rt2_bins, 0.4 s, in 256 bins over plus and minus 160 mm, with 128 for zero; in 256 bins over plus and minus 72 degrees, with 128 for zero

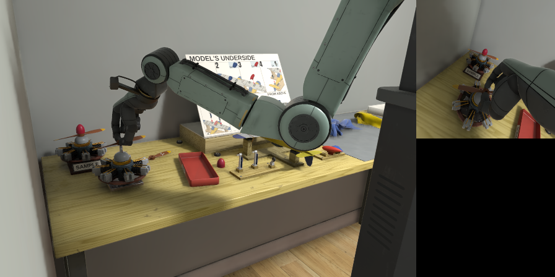R 420 479 912, -5 21 -98, 95 32 2, 5, tips 22 38 128, 24 71 131, 8 54 76, -14 51 67. Camera -414 446 1196, 92 -23 -31, -24 -97 2

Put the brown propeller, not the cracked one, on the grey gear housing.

0 128 128 121 128 128 127 255 128 128 128 128 128 128 128 128 128 128 128 128
